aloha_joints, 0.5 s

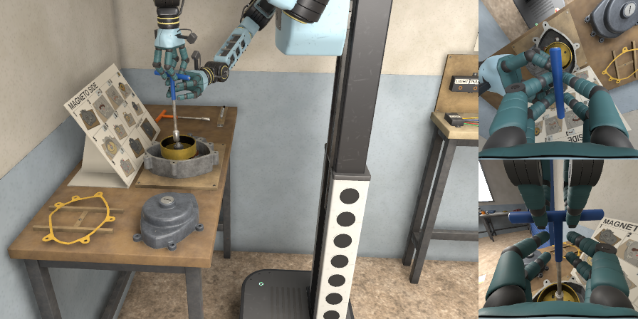R joints 35 54 -85 108 -132 -25 -94, 418 -18 1111, 47 88 0, 88 -47 0, 23, tips 19 -20 131, 19 20 131, -19 20 131, -19 -20 131. L joints 115 8 -121 97 -65 62 138, 421 -12 1160, 0 0 -100, 47 88 0, 7, tips 18 11 130, 19 -12 130, -19 -9 130, -19 13 131. Torso joints 923. Base. Camera 157 1164 1520, 5 -88 -47, -100 -6 0
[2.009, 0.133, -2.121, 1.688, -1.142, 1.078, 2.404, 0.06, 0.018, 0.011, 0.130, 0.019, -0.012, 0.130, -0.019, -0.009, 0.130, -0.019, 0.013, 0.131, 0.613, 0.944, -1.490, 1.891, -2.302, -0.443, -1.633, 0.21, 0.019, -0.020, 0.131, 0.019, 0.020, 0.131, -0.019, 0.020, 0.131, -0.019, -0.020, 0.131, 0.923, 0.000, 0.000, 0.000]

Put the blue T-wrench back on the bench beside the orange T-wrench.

[2.009, 0.131, -2.119, 1.685, -1.141, 1.079, 2.404, 0.00, 0.018, -0.001, 0.125, 0.020, 0.014, 0.115, -0.018, 0.009, 0.121, -0.018, -0.016, 0.112, 0.610, 0.951, -1.492, 1.894, -2.304, -0.448, -1.634, 0.06, 0.019, -0.011, 0.131, 0.019, 0.011, 0.131, -0.019, 0.011, 0.131, -0.019, -0.011, 0.131, 0.923, 0.000, 0.000, 0.000]
